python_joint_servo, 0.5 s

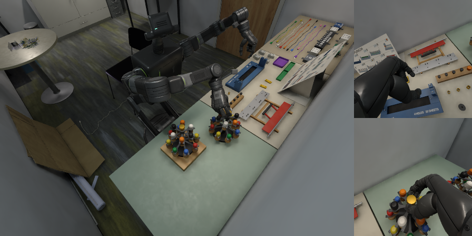R joints 125 9 -104 96 -108 93 -26, 560 5 211, 45 26 -86, 51 -86 0, 21, tips 15 29 124, 24 63 126, 6 67 125, -10 40 65, -21 39 58. L joints 126 89 -78 115 94 -89 40, 400 399 279, 3 -20 -98, -99 -15 0, 21, tips 15 -22 124, 15 -72 126, 6 -43 74, -10 -40 66, -21 -39 59. Torso joints 201. Base. Camera 788 -553 913, -46 40 -80, 71 70 -6
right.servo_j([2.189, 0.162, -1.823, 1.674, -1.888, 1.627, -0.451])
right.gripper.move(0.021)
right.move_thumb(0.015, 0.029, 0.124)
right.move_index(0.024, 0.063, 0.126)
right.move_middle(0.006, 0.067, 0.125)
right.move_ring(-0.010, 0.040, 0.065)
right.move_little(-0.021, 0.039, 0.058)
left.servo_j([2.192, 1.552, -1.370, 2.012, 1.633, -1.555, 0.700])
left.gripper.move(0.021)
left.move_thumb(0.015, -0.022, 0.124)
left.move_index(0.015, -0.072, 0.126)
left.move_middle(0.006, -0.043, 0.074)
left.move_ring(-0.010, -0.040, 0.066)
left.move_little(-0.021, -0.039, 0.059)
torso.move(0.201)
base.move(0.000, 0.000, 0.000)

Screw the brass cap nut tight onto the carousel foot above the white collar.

right.servo_j([2.180, 0.092, -1.829, 1.598, -1.846, 1.715, -0.353])
right.gripper.move(0.004)
right.move_thumb(0.018, 0.059, 0.112)
right.move_index(0.021, 0.045, 0.120)
right.move_middle(0.006, 0.051, 0.119)
right.move_ring(-0.010, 0.040, 0.059)
right.move_little(-0.021, 0.039, 0.054)
left.gripper.move(0.020)
left.move_index(0.015, -0.071, 0.126)
left.move_middle(0.007, -0.044, 0.074)
left.move_little(-0.022, -0.039, 0.059)
